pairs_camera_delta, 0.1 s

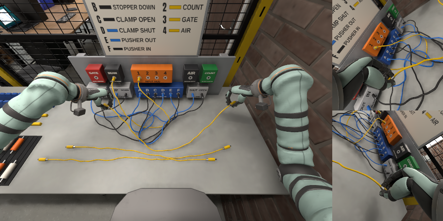R 279 -30 528, 4 60 80, -58 -63 51, 6, tips 13 29 104, 20 47 105, 7 49 105. L -247 -20 523, 1 57 82, -55 69 -47, 6, tips 12 -29 104, 20 -47 106, 6 -49 105. Base. Head 0 45. Camera 552, 0 -62 -79

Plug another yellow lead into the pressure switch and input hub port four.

R: position x=-25 y=-27 z=+2 rotation rx=+0.4 ry=-5.3 rz=-6.0 grip=-6 thumb thumb_x=+2 thumb_y=+18 thumb_z=-7 index index_x=-2 index_y=-8 index_z=-3 middle middle_x=-2 middle_y=-10 middle_z=-5 | L: position x=+40 y=-25 z=+2 rotation rx=+1.9 ry=+7.2 rz=+5.8 grip=-6 thumb thumb_x=+2 thumb_y=-19 thumb_z=-7 index index_x=-2 index_y=+10 index_z=-4 middle middle_x=-1 middle_y=+8 middle_z=-4 | base forward=+0 left=+0 turn_left=+0.0
